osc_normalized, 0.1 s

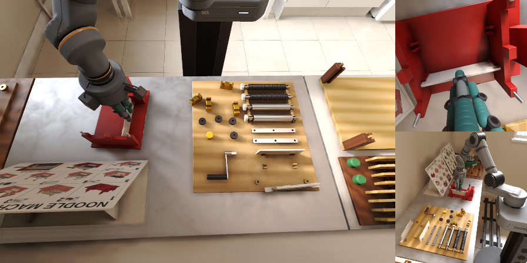R 474 -291 78, 0 -3 -100, -89 -45 1, 21. Base. Camera 765 -77 632, -37 3 -93, 3 100 2

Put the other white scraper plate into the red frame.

[0.024, 0.098, 0.032, -0.001, -0.003, 0.087, 0.63, 0.000, 0.000, 0.000]
